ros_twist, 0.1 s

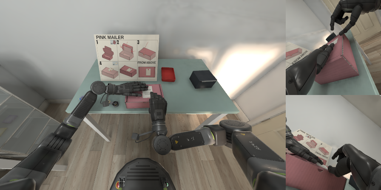R 456 -43 877, 92 11 -37, 38 -6 92, 13, tips 15 27 124, 15 67 125, 6 43 74, -10 40 66, -22 39 60. L 526 54 787, 14 -42 -90, -25 86 -44, 31, tips 58 -103 75, 27 -145 95, 5 -154 101, -18 -145 97, -40 -123 85. Base. Head 0 42. Camera 148 0 1270, 64 0 -77, 0 -100 0

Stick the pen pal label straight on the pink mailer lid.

right_twist: {linear: {x: -0.032, y: -0.112, z: 0.094}, angular: {x: -0.04, y: 0.12, z: 0.04}}
right_gripper: {position: 0.028}
right_thumb: {thumb_x: 0.000, thumb_y: -0.054, thumb_z: 0.000}
right_index: {index_x: 0.000, index_y: 0.058, index_z: 0.000}
right_middle: {middle_x: 0.000, middle_y: 0.000, middle_z: 0.000}
right_ring: {ring_x: 0.000, ring_y: 0.000, ring_z: 0.000}
right_little: {little_x: 0.000, little_y: 0.000, little_z: 0.000}
left_twist: {linear: {x: -0.021, y: -0.009, z: 0.092}, angular: {x: 0.01, y: 0.00, z: -0.11}}
left_gripper: {position: 0.014}
left_thumb: {thumb_x: 0.000, thumb_y: 0.000, thumb_z: 0.000}
left_index: {index_x: 0.000, index_y: 0.000, index_z: 0.000}
left_middle: {middle_x: 0.000, middle_y: 0.000, middle_z: 0.000}
left_ring: {ring_x: 0.000, ring_y: 0.000, ring_z: 0.000}
left_little: {little_x: 0.000, little_y: 0.000, little_z: 0.000}
cmd_vel: {linear: {x: 0.000, y: 0.000}, angular: {z: 0.00}}
head: {pan: 0.00, tilt: 0.00}
